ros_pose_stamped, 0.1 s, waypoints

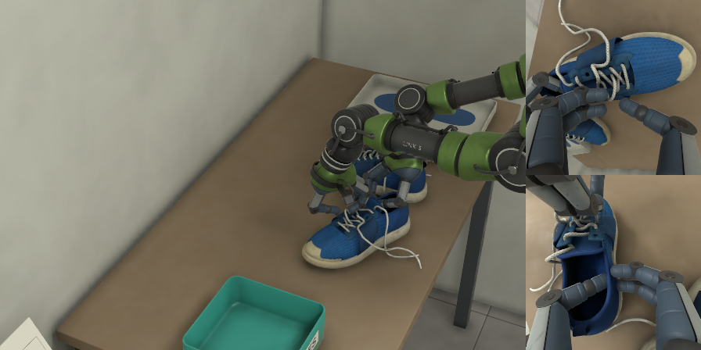R 484 17 55, 37 56 -74, 83 -55 0, 0, tips 0 -10 129, 12 5 129, -12 9 131. L 518 98 87, -12 -31 -94, 74 60 -29, 14, tips 0 16 130, 12 -15 130, -12 -15 130. Base. Camera 23 1438 1213, 37 -72 -59, -89 -45 -1
right_pose: {position: {x: 0.4839, y: 0.0173, z: 0.0553}, orientation: {x: -0.824, y: -0.440, z: -0.315, w: 0.170}}
right_gripper: {position: 0.0005}
right_thumb: {thumb_x: 0.0000, thumb_y: -0.0102, thumb_z: 0.1285}
right_index: {index_x: 0.0115, index_y: 0.0053, index_z: 0.1288}
right_middle: {middle_x: -0.0115, middle_y: 0.0095, middle_z: 0.1305}
left_pose: {position: {x: 0.5182, y: 0.0979, z: 0.0871}, orientation: {x: 0.414, y: 0.895, z: -0.168, w: 0.008}}
left_gripper: {position: 0.0141}
left_thumb: {thumb_x: 0.0000, thumb_y: 0.0159, thumb_z: 0.1296}
left_index: {index_x: 0.0115, index_y: -0.0153, index_z: 0.1305}
left_middle: {middle_x: -0.0115, middle_y: -0.0152, middle_z: 0.1305}
base: {forward: 0.0000, left: 0.0000, turn_left: 0.000}

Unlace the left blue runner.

right_pose: {position: {x: 0.4827, y: 0.0167, z: 0.0487}, orientation: {x: -0.824, y: -0.438, z: -0.317, w: 0.166}}
right_gripper: {position: 0.0006}
right_thumb: {thumb_x: 0.0000, thumb_y: 0.0052, thumb_z: 0.1177}
right_index: {index_x: 0.0115, index_y: -0.0044, index_z: 0.1226}
right_middle: {middle_x: -0.0115, middle_y: -0.0038, middle_z: 0.1230}
left_pose: {position: {x: 0.5179, y: 0.0959, z: 0.0786}, orientation: {x: 0.413, y: 0.895, z: -0.168, w: 0.009}}
left_gripper: {position: 0.0135}
left_thumb: {thumb_x: 0.0000, thumb_y: 0.0158, thumb_z: 0.1297}
left_index: {index_x: 0.0115, index_y: -0.0150, index_z: 0.1305}
left_middle: {middle_x: -0.0115, middle_y: -0.0151, middle_z: 0.1306}
base: {forward: -0.0002, left: 0.0000, turn_left: 0.000}
